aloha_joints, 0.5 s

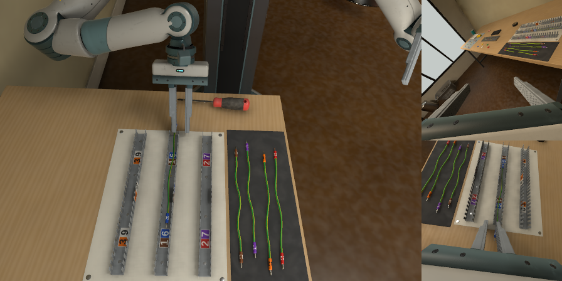R joints 50 47 -63 139 -138 104 80, 512 -221 27, 44 -4 -90, -8 -100 0, 22. L joints 17 44 16 135 -113 87 -24, 565 342 216, 75 -41 -53, -64 -65 -40, 128. Torso joints 652. Camera 1031 -210 659, -60 8 -80, 7 100 4
[0.299, 0.761, 0.281, 2.352, -1.975, 1.515, -0.412, 1.00, 0.873, 0.812, -1.096, 2.421, -2.414, 1.813, 1.394, 0.17, 0.652]

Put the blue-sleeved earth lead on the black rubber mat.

[0.299, 0.761, 0.282, 2.352, -1.975, 1.515, -0.412, 1.00, 0.893, 0.882, -1.165, 2.463, -2.415, 1.757, 1.434, 0.17, 0.652]
